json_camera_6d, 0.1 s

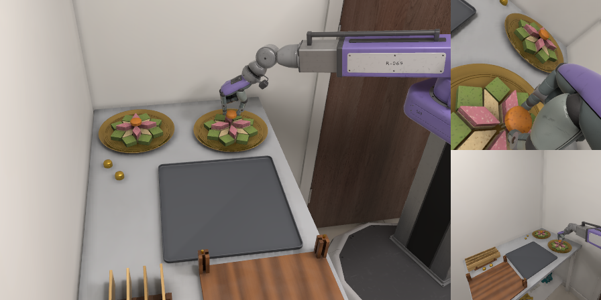R 19 -128 1552, -2 79 61, -100 -2 0, 12, tips 15 23 122, 15 68 123, 7 32 70, -8 29 65, -17 31 57. Camera 1753, 2 -79 -61
{"arm": {"position": [0.019, -0.128, 1.552], "rotation": [-0.013, 0.612, -0.791, -1.000, -0.023, -0.001], "gripper": 0.012, "thumb": [0.015, 0.023, 0.122], "index": [0.015, 0.068, 0.123], "middle": [0.007, 0.032, 0.070], "ring": [-0.008, 0.029, 0.065], "little": [-0.017, 0.031, 0.057]}}

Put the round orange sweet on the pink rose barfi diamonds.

{"arm": {"position": [0.018, -0.127, 1.551], "rotation": [-0.014, 0.614, -0.789, -1.000, -0.024, -0.001], "gripper": 0.000, "thumb": [0.015, 0.034, 0.120], "index": [0.016, 0.060, 0.122], "middle": [0.007, 0.032, 0.071], "ring": [-0.008, 0.029, 0.064], "little": [-0.016, 0.031, 0.058]}}
